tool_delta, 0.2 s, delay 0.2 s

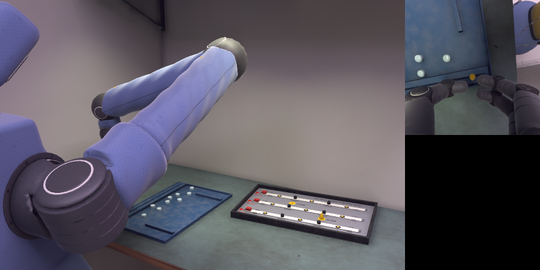R -303 590 1276, 1 100 0, -76 1 -65, 17, tips 0 -20 158, 15 19 160, -15 19 160. Base. Camera 635, -1 26 97, 100 3 0

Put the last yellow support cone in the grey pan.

R500500506500500500501t500500500i500500500m500500500 B500500500
